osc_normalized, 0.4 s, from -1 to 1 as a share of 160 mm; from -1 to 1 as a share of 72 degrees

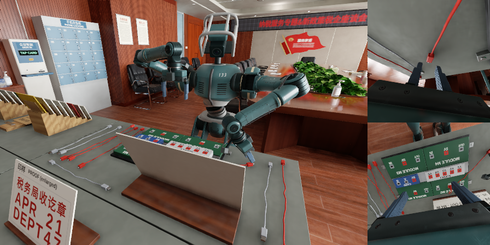R 406 -92 304, 0 0 -100, 0 100 0, 110. L 389 285 49, -34 41 -85, -77 -64 0, 33. Base. Camera 1137 328 512, -82 -42 -38, -45 89 -1

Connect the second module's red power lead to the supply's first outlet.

[0.000, 0.000, 0.000, 0.000, 0.000, 0.000, -1.00, -0.014, 0.005, -0.161, 0.118, 0.094, -0.024, 0.40, 0.000, 0.000, 0.000]
